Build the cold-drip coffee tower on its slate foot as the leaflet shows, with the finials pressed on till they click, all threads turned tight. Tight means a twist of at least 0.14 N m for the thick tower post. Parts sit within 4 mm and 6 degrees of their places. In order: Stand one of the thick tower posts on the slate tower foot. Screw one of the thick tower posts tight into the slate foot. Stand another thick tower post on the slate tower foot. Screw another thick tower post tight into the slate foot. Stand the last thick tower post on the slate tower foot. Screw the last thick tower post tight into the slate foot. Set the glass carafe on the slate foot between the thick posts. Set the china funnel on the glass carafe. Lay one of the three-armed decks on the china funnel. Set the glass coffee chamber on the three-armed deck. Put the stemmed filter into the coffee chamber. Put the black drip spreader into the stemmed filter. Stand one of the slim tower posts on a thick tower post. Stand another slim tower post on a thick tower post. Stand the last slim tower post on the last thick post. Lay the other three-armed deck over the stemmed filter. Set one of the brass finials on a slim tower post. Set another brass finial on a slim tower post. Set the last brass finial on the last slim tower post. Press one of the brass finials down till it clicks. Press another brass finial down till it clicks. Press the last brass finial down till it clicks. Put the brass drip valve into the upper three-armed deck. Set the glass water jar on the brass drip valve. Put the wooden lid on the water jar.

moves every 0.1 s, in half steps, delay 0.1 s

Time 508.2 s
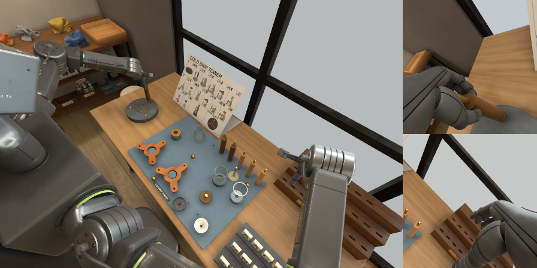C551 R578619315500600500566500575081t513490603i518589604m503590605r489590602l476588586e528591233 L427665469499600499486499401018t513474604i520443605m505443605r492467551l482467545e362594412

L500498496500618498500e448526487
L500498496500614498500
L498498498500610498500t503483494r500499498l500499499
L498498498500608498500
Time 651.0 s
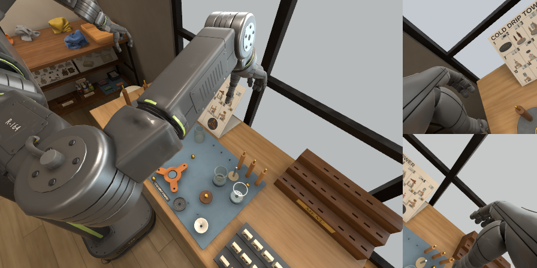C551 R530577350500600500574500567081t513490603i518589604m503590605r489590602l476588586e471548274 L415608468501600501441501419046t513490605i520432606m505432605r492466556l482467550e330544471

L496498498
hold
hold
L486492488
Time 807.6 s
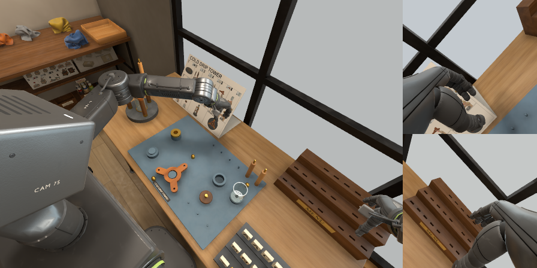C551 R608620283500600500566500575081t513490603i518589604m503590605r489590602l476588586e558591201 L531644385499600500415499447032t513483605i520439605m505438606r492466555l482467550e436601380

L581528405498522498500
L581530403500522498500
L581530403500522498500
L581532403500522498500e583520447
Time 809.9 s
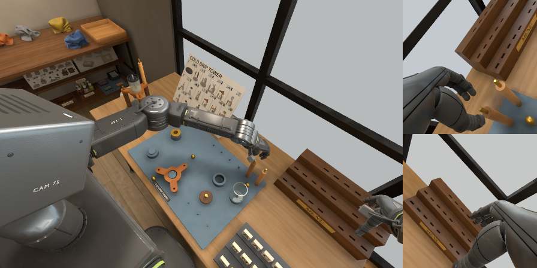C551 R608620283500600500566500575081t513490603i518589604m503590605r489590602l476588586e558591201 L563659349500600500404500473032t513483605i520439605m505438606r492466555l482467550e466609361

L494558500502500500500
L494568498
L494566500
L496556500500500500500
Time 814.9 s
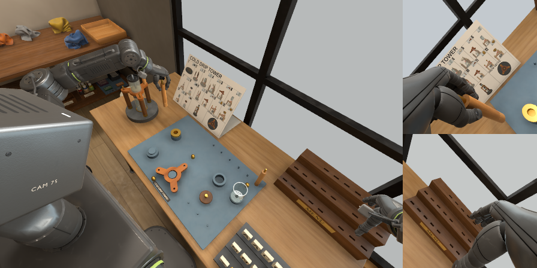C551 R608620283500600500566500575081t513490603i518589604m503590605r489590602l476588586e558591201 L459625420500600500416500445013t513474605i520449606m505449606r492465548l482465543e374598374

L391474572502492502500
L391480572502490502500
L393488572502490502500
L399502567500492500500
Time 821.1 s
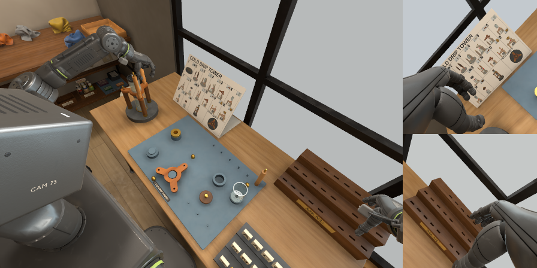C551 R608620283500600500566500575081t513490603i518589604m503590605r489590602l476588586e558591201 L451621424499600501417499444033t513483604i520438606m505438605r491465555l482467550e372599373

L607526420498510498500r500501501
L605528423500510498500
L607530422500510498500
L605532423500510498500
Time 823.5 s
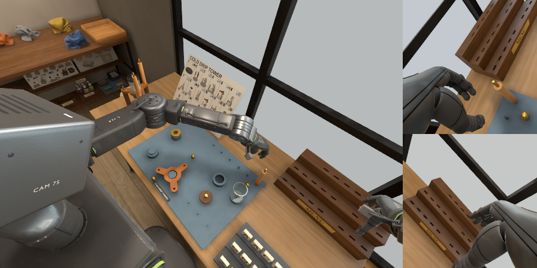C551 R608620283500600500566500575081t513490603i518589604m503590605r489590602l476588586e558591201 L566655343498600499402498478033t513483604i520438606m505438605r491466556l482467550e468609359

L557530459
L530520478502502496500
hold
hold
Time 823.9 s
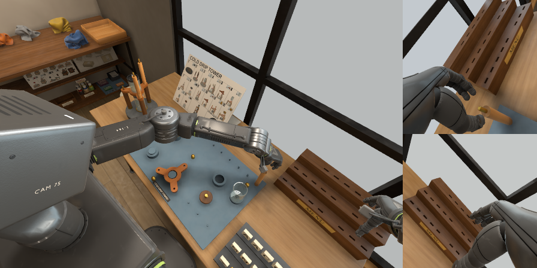C551 R608620283500600500566500575081t513490603i518589604m503590605r489590602l476588586e558591201 L572659339499600500402499480033t513483604i520438606m505438605r491466556l482467550e475611350

hold
hold
hold
hold
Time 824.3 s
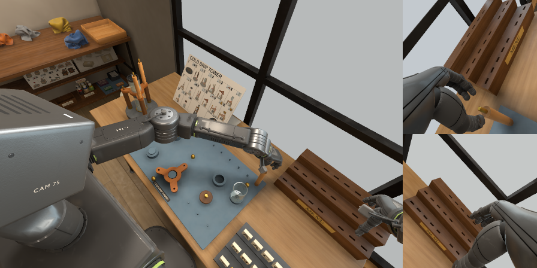C551 R608620283500600500566500575081t513490603i518589604m503590605r489590602l476588586e558591201 L572659339500600500402500480033t513483604i520438606m505438605r491466556l482467550e475611350

hold
L496498502
hold
hold
L496498500
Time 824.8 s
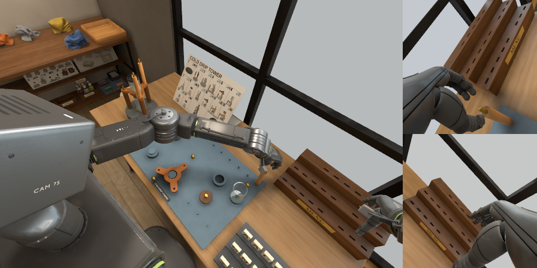C551 R608620283500600500566500575081t513490603i518589604m503590605r489590602l476588586e558591201 L572659339500600500402500480033t513483604i520438606m505438605r491466556l482467550e474611350

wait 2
L494516500
L494536498
L494558498
L496566498500502500500
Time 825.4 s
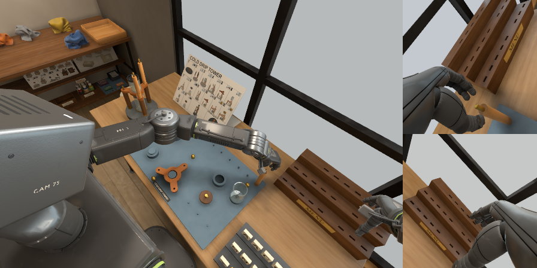C551 R608620283500600500566500575081t513490603i518589604m503590605r489590602l476588586e558591201 L571664339500600500402500480033t513483604i520438606m505438605r491466556l482467550e474614349

L496564498
L496554498
L496532500
hold
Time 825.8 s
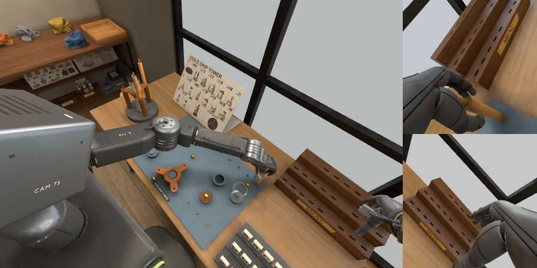C551 R608620283500600500566500575081t513490603i518589604m503590605r489590602l476588586e558591201 L571674339499600500402499481033t513483604i520438606m505438605r491466556l482467550e474620347

L496502500
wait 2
Lt500498500i500504499m500502500
Lt500496500i500506499m500505500
Li500505500
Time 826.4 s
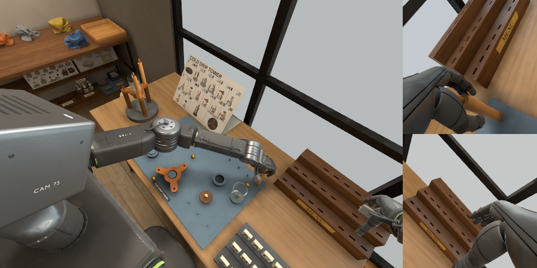C551 R608620283500600500566500575081t513490603i518589604m503590605r489590602l476588586e558591201 L571675339499600500402499481029t513482604i520441605m505440605r491466556l482467550e474620347

Lt500496500i500504500m500505500
Li500504500m500505500
Lt500497500i500504500m500505500
Lt500497500i500504500m500505500
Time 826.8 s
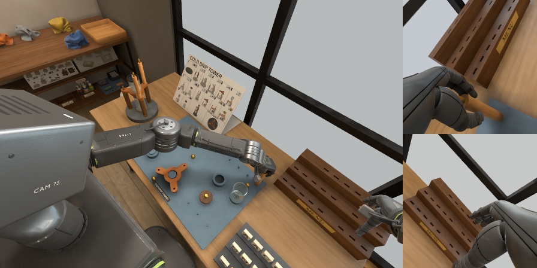C551 R608620283500600500566500575081t513490603i518589604m503590605r489590602l476588586e558591201 L571675339499600500402499481020t513478604i520446605m505445605r491466556l482467550e474620347

Lt500497500i500504500m500505500
Lt500496500i500504500m500505500
Lt500501500i500505500m500499500
Lt500497500i499501500m500502499
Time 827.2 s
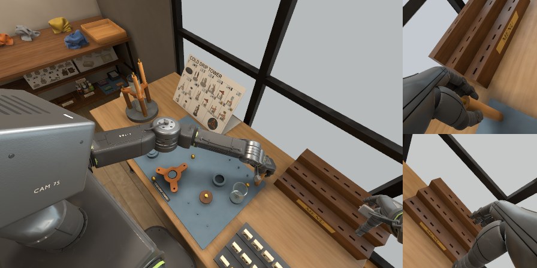C551 R608620283500600500566500575081t513490603i518589604m503590605r489590602l476588586e558591201 L571675339499600500402500481015t513477605i520449605m505449606r491466556l482467550e474620347

Lt500492498i499502499m500504498r500500499l500500499
Lt501489497m500505498r500500497l501500498
Li499503498
Lt501490497i499505498m499506498l501499498
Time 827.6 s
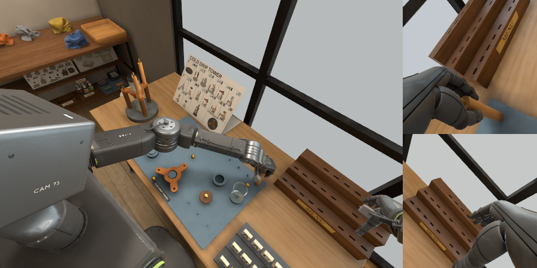C551 R608620283500600500566500575081t513490603i518589604m503590605r489590602l476588586e558591201 L571675339499600500402499481014t513476604i520449605m506449605r491466554l482467549e474620347

Lt500491498r500500498l501500498
L496494500r500500498
L496476500m500506498r500500498l500500498
L494454502
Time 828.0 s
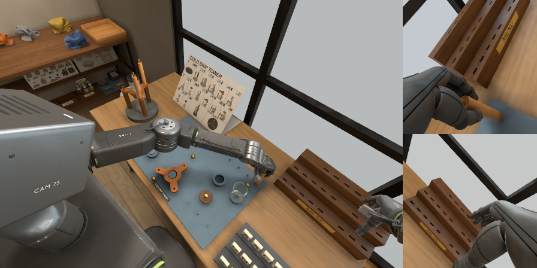C551 R608620283500600500566500575081t513490603i518589604m503590605r489590602l476588586e558591201 L571674339499600500402499481013t513476604i520450605m505450605r492467551l483467546e474620347

L482428516500496500500t500490497i500504499r500500498l500500498e490460530
L466412534500494500500
L447408557500490500500
L433412571500488500500t500488497i499505499m500507497r500499498l500499499
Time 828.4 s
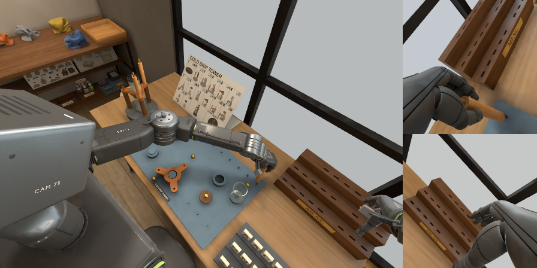C551 R608620283500600500566500575081t513490603i518589604m503590605r489590602l476588586e558591201 L568662342500600500402500479013t513476604i520450605m505450606r492467549l482467545e470612356

L423420583500486500500t500487497
L419426587500484502500t500486496i498506498m500508496l500499499e427464569
L415432591498484502500r500499499l500499499e429464563
L415434591498484502500e425464557
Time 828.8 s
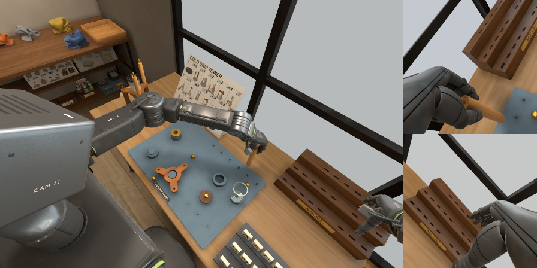C551 R608620283500600500566500575081t513490603i518589604m503590605r489590602l476588586e558591201 L556649357500600500405500470013t513475604i520451605m505450606r492466548l482466543e457606368

L413438593500486502500r500499499e423472551
L413442595500484502500e423472545
L413444595500484502500
L411444595500484500500
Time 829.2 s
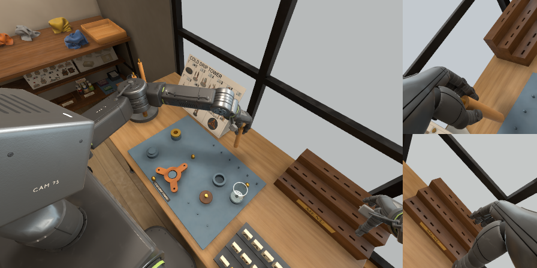C551 R608620283500600500566500575081t513490603i518589604m503590605r489590602l476588586e558591201 L541638373500600500408500461013t513475604i520451605m505450605r492465547l482465543e443601377

L409446593500484500500
L407446593500484500500
L405450591500484502500e424472519
L403450589500484502500e424462515
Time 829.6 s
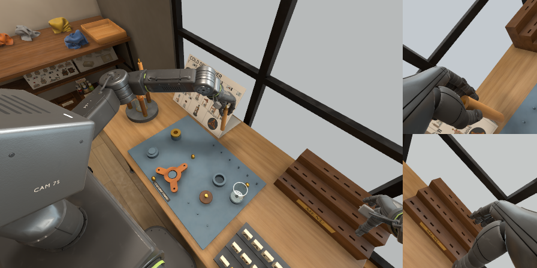C551 R608620283500600500566500575081t513490603i518589604m503590605r489590602l476588586e558591201 L524628391500600500412500452013t513475604i520451605m505450605r492465547l482465543e429598382

L401450585500484502500t500488496i500504498m499507497r500499500e424464511
L399450583500484500500t501487496i499505498e424470507
L397454581500484500500t501488497i499504499e426474503
L395454579500484500500t500491498m500506498e422468497
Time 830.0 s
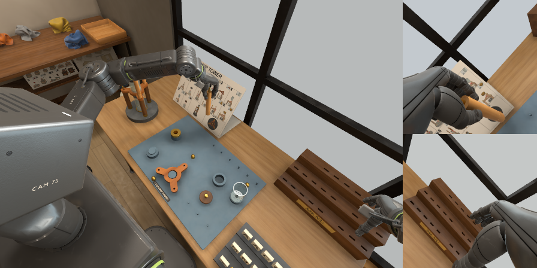C551 R608620283500600500566500575081t513490603i518589604m503590605r489590602l476588586e558591201 L510621404500600500417500444013t513475604i520450605m505450605r492464547l482465543e414592383

L393456576500484502500
L389456574500484500500t500490497
L387460570500484500500t500490497e432486491
L385460568500484500500t500489497e432484487
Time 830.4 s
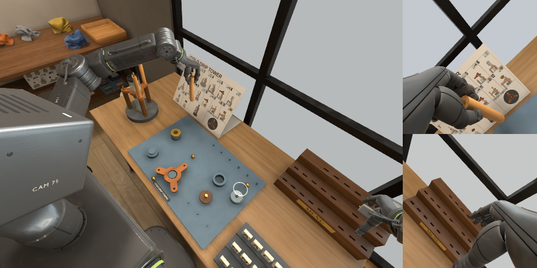C551 R608620283500600500566500575081t513490603i518589604m503590605r489590602l476588586e558591201 L491613417500600500423500437013t513476604i520450605m505450606r492464547l482465543e401589382

L385462566500484502500t500488496i499505498m500507496e438484485
L383462562500484502500t500490497i500504498m500506497e444490485
L381464558500484502500t500489497m500507497e446486483
L379466556500484500500t500490498i500503499m500506498e448492483
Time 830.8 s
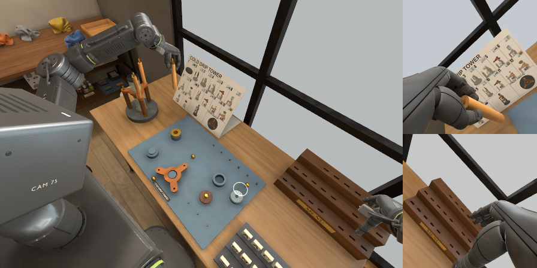C551 R608620283500600500566500575081t513490603i518589604m503590605r489590602l476588586e558591201 L468606430500600500430500429013t513476604i520451605m505450605r492464547l482465543e390586379

L377468554500484500500t500489497i499504499e446496479
L375472550500484500500t500488497m500507497
L375474548502484502500t500487496i498506498m500508496e456498481
L373480548502482502500e460498481
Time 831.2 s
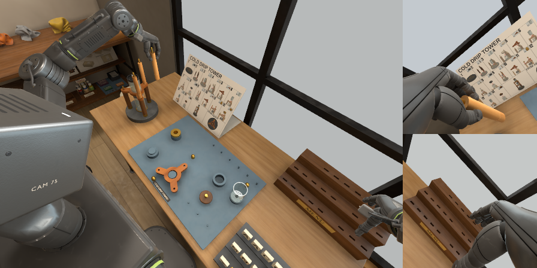C551 R608620283500600500566500575081t513490603i518589604m503590605r489590602l476588586e558590201 L447601440500600500437500422013t513475604i520450605m505449606r492464547l482465543e380586376

L373486548500482502500
L373494548500482500500
L373508546500484500500
L377522546502484502500
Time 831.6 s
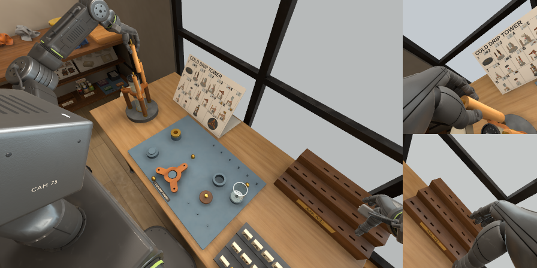C551 R608620283500600500566500575081t513490603i518589604m503590605r489590602l476588586e558591201 L428600447500600500445500417013t513475604i520450605m505450605r492464547l482465543e374587373

L383546542502484502500
L395566537500486502500
L416590529500488502500
L440604521500490502500
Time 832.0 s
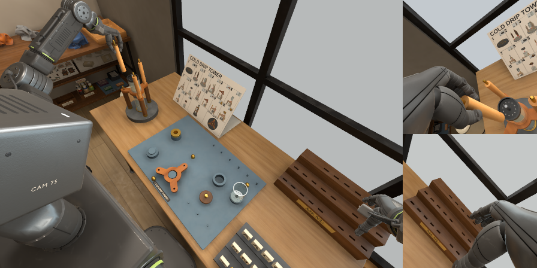C551 R608619284500600500566500575081t513490603i518589604m503590605r489590602l476588586e558591201 L408608455500600499452499412013t513475604i520450605m505450605r492464547l482465543e369592371

L464596513502492500500
L480576504
L492544498
L498520496t500489497i500504499
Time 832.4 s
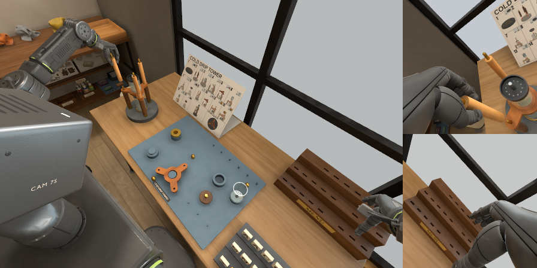C551 R608619284500600500566500575081t513490603i518589604m503590605r489590602l476588586e558591201 L401624457500600500456500410013t513475604i520450605m505450605r492464547l482465543e365597368

Lt500491497i500503499m500506497
hold
L500498498
Lm499506498
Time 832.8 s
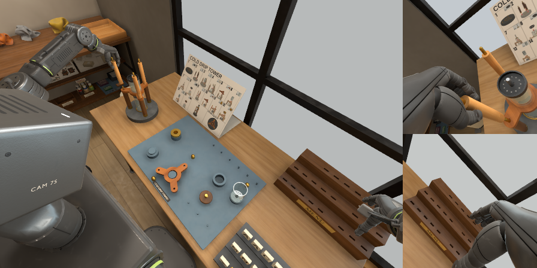C551 R608620284500600500566500575081t513490603i518589604m503590605r489590602l476588586e558591201 L401626457500600500456500410013t513476604i520451605m506449605r492464547l482465543e365597368

hold
hold
L502498496
hold
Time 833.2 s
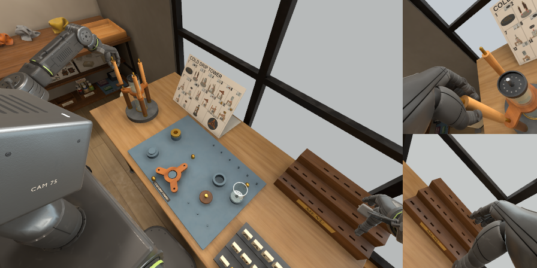C551 R608620284500600500566500575081t513490603i518589604m503590605r489590602l476588586e558591201 L401626457500600500456500410013t513475604i520450605m505449606r492464547l482465543e365597368

hold
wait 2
L500502496
L500506494
L502510492
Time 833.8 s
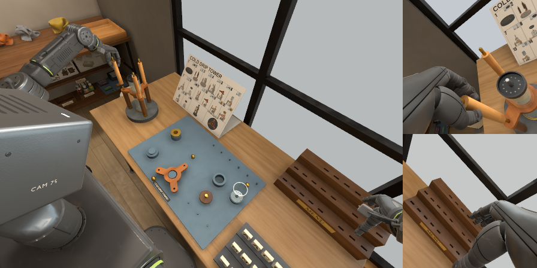C551 R608620284500600500566500575081t513490603i518589604m503590605r489590602l476588586e558591201 L402626457500600500456500410013t513475604i520450605m505449606r492464547l482465543e365597368

L500508492
L500506494
L498506496
L500510498
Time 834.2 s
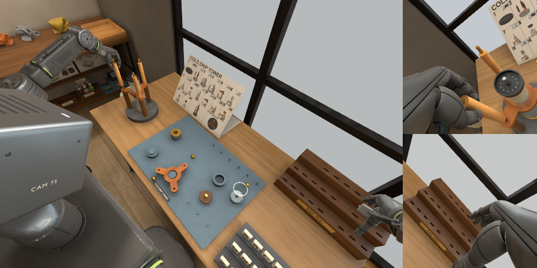C551 R608619284500600500566500575081t513490603i518589604m503590605r489590602l476588586e558591201 L402628456500600500456500410013t513475604i520450605m505449606r492464547l482465543e364598367

L500512498
L500512498
L500512496
L500512496
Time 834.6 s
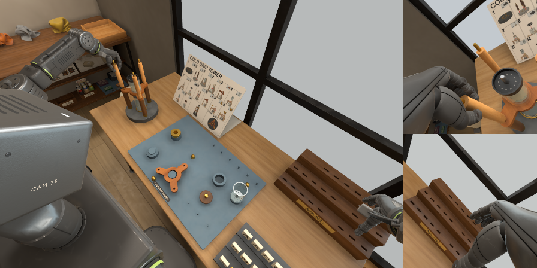C551 R608620284500600500566500575081t513490603i518589604m503590605r489590602l476588586e558591201 L402630456500600500456500410013t513475604i520450605m505449606r492464547l482465543e364598367

L500512494
L500512496
L500512496
L500512494
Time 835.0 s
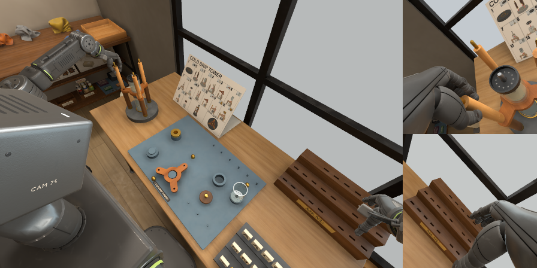C551 R608620284500600500566500575081t513490603i518589604m503590605r489590602l476588586e558591201 L402633456500600500456500410013t513475604i520450605m505449606r492464547l482465543e363599367

L500512494
L500510494
L498506496
hold
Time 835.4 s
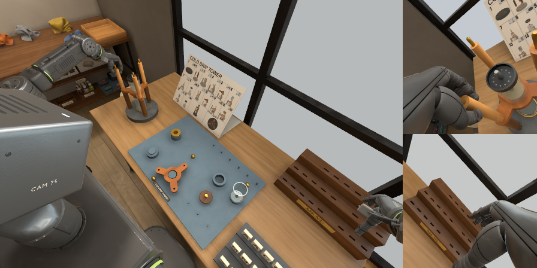C551 R608620284500600500566500575081t513490603i518589604m503590605r489590602l476588586e558591201 L402635455500600500456500410013t513475604i520450605m505449606r492464547l482465543e363599366

hold
L500500498t501491498m500507497
hold
Lt501493499m500505498
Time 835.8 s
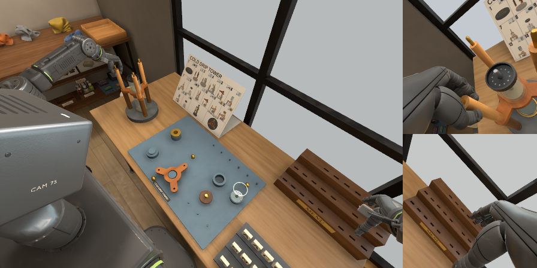C551 R608620283500600500566500575081t513490603i518589604m503590605r489590602l476588586e558591201 L402635455500600500456500410013t513476604i520451605m505450605r492464547l482465543e363599366

Lt500497500i500501500m500502500
Lt499500500i500499500m500499500
Lt500501499i500498500m500498500
Lt500502499i500498500m500498500
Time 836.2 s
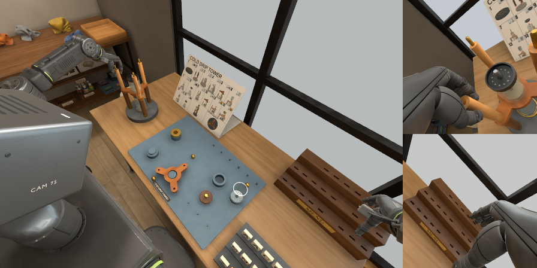C551 R608620283500600500566500575081t513490603i518589604m503590605r489590602l476588586e558591201 L402635455500600500456500410016t513477605i520449605m505448606r492464547l482465543e363599366

Lt500502500i500497500m500497500
L498494498t500505500i500493500m500493500r500501501l500500501
L498474498t500506500i500491500m500491499r500500503l501502502
L500454498t500504500r500501503l500501504
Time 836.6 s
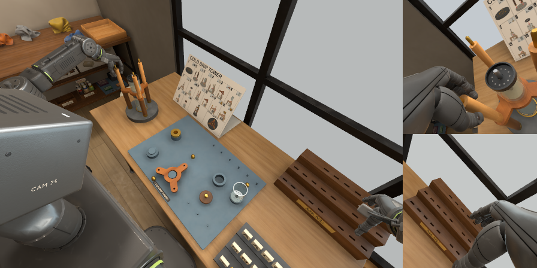C551 R608620284500600500566500575081t513490603i518589604m503590605r489590602l476588586e558591201 L402634455500600500456500410027t513481604i520443605m505442605r492465548l482466544e363599366

L502434494500502500500r500501506l500501503
L506424486500506500500
L517428464500518500500r500501504l500500501
L531440440500530500500i499499500l500500501
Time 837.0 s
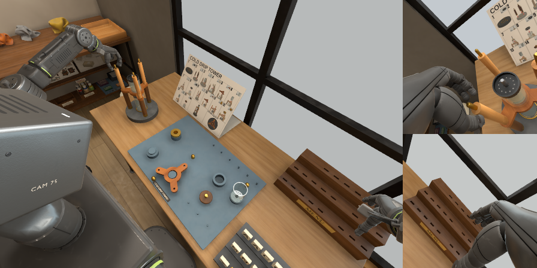C551 R608620284500600500566500575081t513490603i518589604m503590605r489590602l476588586e558591201 L403623453500600500453500412032t512483604i521439605m505438605r492466554l482467547e363597367

L543458417500540500500
L549476405498544500500r500500501l501500501
L551492401498548500500l501500503
L553504399498548500500l500500501
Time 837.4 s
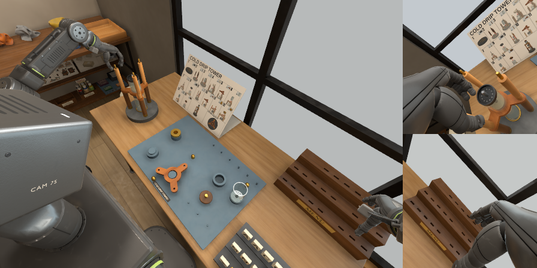C551 R608619283500600500566500575081t513490603i518589604m503590605r489590602l476588586e558591201 L412617439499600501432500426033t512483604i520438605m505438605r492466555l482467548e358598363

L551512399498548500500l500500501
L553516399498548498500l500500501
L553520401496548498500
L557526403496548498500
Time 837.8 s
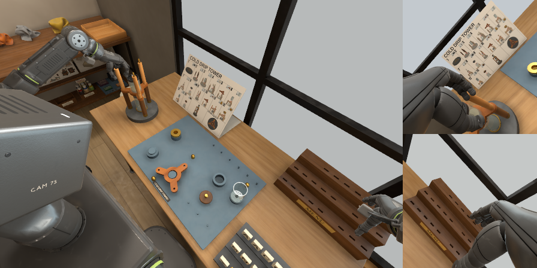C551 R608620283500600500566500575081t513490603i518589604m503590605r489590602l476588586e558591201 L421620422499600501414500449033t512483604i520438605m505438605r492466555l482467550e354600358

Re502500502 L557534405496548500500e494512492
L561540405498548500500
L563544407498548498500
L565550409498548498500
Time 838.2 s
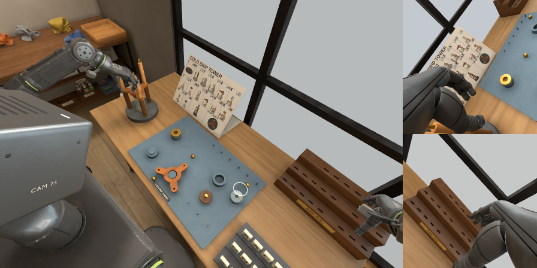C551 R608620284500600500566500575081t513490603i518589604m503590605r489590602l476588586e558591201 L431626406499600501403499475033t512483604i520438605m505438605r492466555l482467550e353602357

L565556413496548498500
L567560415498548498500
L569566419498548498500
L571572419498548498500
